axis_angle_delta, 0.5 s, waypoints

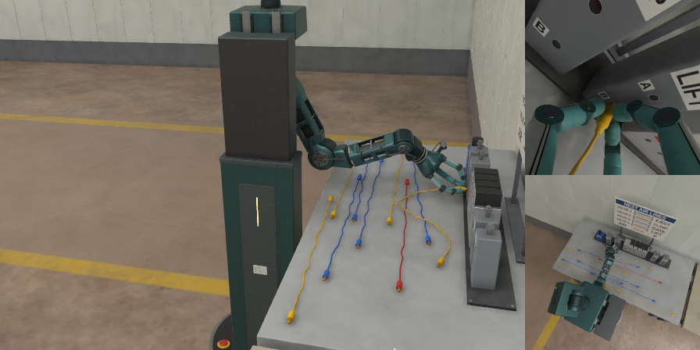R 114 -597 56, -14 -85 -50, -90 -11 43, 15, tips 0 -19 152, 8 4 147, -17 10 152. Base. Camera -1704 -534 874, 87 29 -40, 30 -95 -4

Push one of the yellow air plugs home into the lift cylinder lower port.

position: 0.0 0.0 0.0; gripper: 3.2; thumb: 0.0 -0.4 0.1; index: 1.5 0.8 0.6; middle: -0.3 0.2 0.1
base: 0.0 0.0 0.0
